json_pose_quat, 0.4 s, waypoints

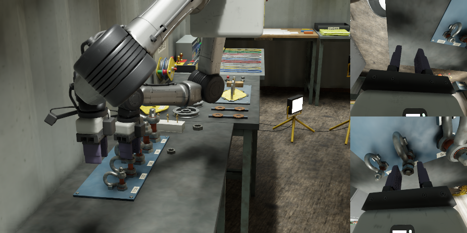R 293 24 88, 0 0 -100, -23 -97 0, 38. L 295 294 189, 0 0 -100, 0 -100 0, 33. Base. Camera -77 1221 597, 18 -94 -31, -98 -18 -2
{"right": {"position": [0.293, 0.024, 0.088], "rotation": [0.002, -0.993, 0.116, -0.001], "gripper": 0.038}, "left": {"position": [0.295, 0.294, 0.189], "rotation": [0.002, 1.000, -0.001, 0.000], "gripper": 0.033}, "base": [0.000, 0.000, 0.000]}

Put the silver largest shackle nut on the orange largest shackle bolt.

{"right": {"position": [0.292, 0.024, 0.110], "rotation": [0.000, -0.994, 0.114, 0.001]}, "left": {"position": [0.294, 0.294, 0.189]}}
